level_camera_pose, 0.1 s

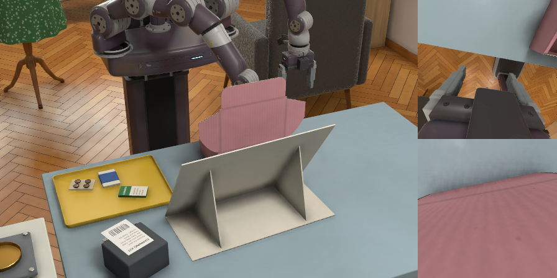R 90 1009 1590, 0 100 0, -94 0 -35, 53. L 274 915 1817, 0 100 0, -94 0 -35, 94. Base. Camera 1044, -1 52 85, 100 2 0
R522752648500600500406500465053 L568729704500600500406500465094 B500500500

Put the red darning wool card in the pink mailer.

R522755648500600500406500465044
